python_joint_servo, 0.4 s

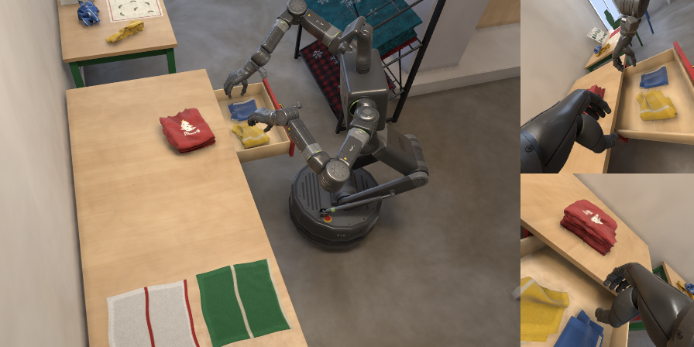R joints 119 40 -117 104 64 -44 60, 591 -126 847, 8 3 -100, 94 34 9, 46, tips 15 16 124, 21 78 125, 4 77 125, -13 78 122, -27 80 110. L joints 96 64 -75 124 80 -54 20, 481 152 923, 15 -15 -98, -70 68 -21, 40, tips 15 -20 124, 21 -74 125, 4 -75 125, -13 -75 121, -27 -77 109. Torso joints 172. Base. Camera 594 1566 2383, -6 -62 -78, -100 2 6
right.servo_j([2.080, 0.695, -2.042, 1.811, 1.109, -0.770, 1.046])
right.gripper.move(0.046)
right.move_thumb(0.015, 0.016, 0.124)
right.move_index(0.021, 0.078, 0.125)
right.move_middle(0.004, 0.077, 0.125)
right.move_ring(-0.013, 0.078, 0.122)
right.move_little(-0.027, 0.080, 0.110)
left.servo_j([1.676, 1.119, -1.303, 2.163, 1.398, -0.935, 0.342])
left.gripper.move(0.040)
left.move_thumb(0.015, -0.020, 0.124)
left.move_index(0.021, -0.074, 0.125)
left.move_middle(0.004, -0.075, 0.125)
left.move_ring(-0.013, -0.075, 0.121)
left.move_little(-0.027, -0.077, 0.109)
torso.move(0.172)
base.move(0.000, 0.000, 0.000)

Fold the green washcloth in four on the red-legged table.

right.servo_j([2.126, 0.645, -2.003, 1.857, 1.038, -0.801, 1.164])
right.move_index(0.021, 0.077, 0.125)
right.move_ring(-0.013, 0.077, 0.122)
right.move_little(-0.027, 0.079, 0.110)
left.servo_j([1.679, 1.118, -1.302, 2.163, 1.399, -0.937, 0.343])
left.move_thumb(0.015, -0.019, 0.124)
